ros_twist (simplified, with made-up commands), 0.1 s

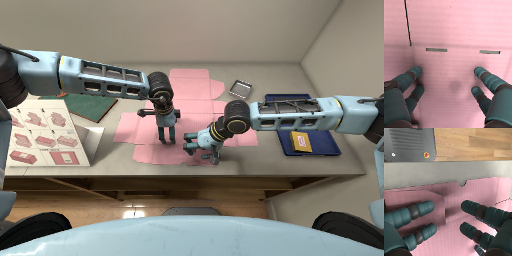R 339 -13 18, -7 47 -88, 6 88 47, 33, tips 19 -25 110, 19 25 110, -19 25 110, -19 -24 109. L 433 87 16, 0 0 -100, 100 0 0, 81, tips 18 49 131, 19 -48 131, -19 -49 131, -19 48 131. Base. Head 0 58. Camera 120 -1 535, 53 0 -85, 0 -100 0

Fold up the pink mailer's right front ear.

right_twist: {linear: {x: 0.000, y: 0.000, z: 0.000}, angular: {x: 0.00, y: 0.00, z: 0.00}}
right_gripper: {position: 0.033}
right_thumb: {thumb_x: 0.000, thumb_y: 0.000, thumb_z: 0.000}
right_index: {index_x: 0.000, index_y: 0.000, index_z: 0.000}
right_middle: {middle_x: 0.000, middle_y: 0.000, middle_z: 0.000}
right_ring: {ring_x: 0.000, ring_y: 0.000, ring_z: 0.000}
left_twist: {linear: {x: 0.000, y: 0.000, z: 0.000}, angular: {x: 0.00, y: 0.00, z: 0.00}}
left_gripper: {position: 0.080}
left_thumb: {thumb_x: 0.000, thumb_y: 0.000, thumb_z: 0.000}
left_index: {index_x: 0.000, index_y: -0.015, index_z: -0.001}
left_middle: {middle_x: 0.000, middle_y: 0.000, middle_z: 0.000}
left_ring: {ring_x: 0.000, ring_y: 0.000, ring_z: 0.000}
cmd_vel: {linear: {x: 0.000, y: 0.000}, angular: {z: 0.00}}
head: {pan: 0.00, tilt: 0.00}
